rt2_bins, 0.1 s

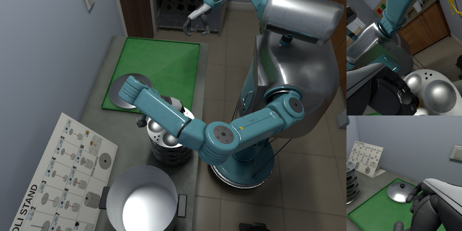R 399 -153 259, -10 54 -84, 98 18 0, 29, tips 17 17 107, 16 77 108, 6 44 74. L 444 282 248, 0 0 -100, 91 42 0, 24, tips 15 -26 124, 21 -65 126, 4 -64 125. Base. Camera 357 701 989, 10 -51 -86, -99 -15 -2

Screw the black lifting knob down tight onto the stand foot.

0 128 128 128 128 128 128 178 128 128 128 128 128 128 128 128 128 128 128 128 128 128 128 230 129 134 130 128 122 130 128 125 129 128 128 128
